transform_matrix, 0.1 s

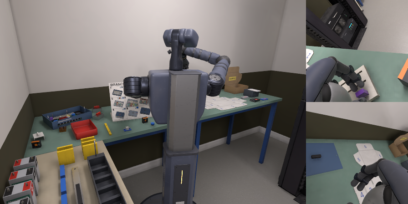R 561 -180 329, 0 1 -100, 88 -47 0, 29, tips 15 25 124, 24 69 125, 7 69 125, -10 40 66, -21 39 60. L 453 -179 38, -1 0 -100, 36 93 0, 17, tips 15 -31 124, 23 -62 125, 6 -63 125, -10 -41 66, -21 -39 59. Base. Camera -870 237 547, 94 -12 -31, -12 -99 1
right matrix: 0.472 0.881 0.000 0.561 0.881 -0.472 0.007 -0.180 0.006 -0.004 -1.000 0.329; gripper: 0.029; thumb: 0.015 0.025 0.124; index: 0.024 0.069 0.125; middle: 0.007 0.069 0.125; ring: -0.010 0.040 0.066; little: -0.021 0.039 0.060
left matrix: -0.935 0.355 -0.006 0.453 0.355 0.935 0.002 -0.179 0.006 0.000 -1.000 0.038; gripper: 0.017; thumb: 0.015 -0.031 0.124; index: 0.023 -0.062 0.125; middle: 0.006 -0.063 0.125; ring: -0.010 -0.041 0.066; little: -0.021 -0.039 0.059
base: 0.000 0.000 0.000

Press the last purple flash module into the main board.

right matrix: 0.472 0.881 0.000 0.561 0.881 -0.472 0.007 -0.180 0.006 -0.003 -1.000 0.329; thumb: 0.016 0.025 0.124; ring: -0.010 0.041 0.066
left matrix: -0.935 0.354 -0.004 0.453 0.354 0.935 0.001 -0.179 0.004 0.000 -1.000 0.034; index: 0.023 -0.062 0.126; middle: 0.007 -0.062 0.125; ring: -0.010 -0.041 0.065
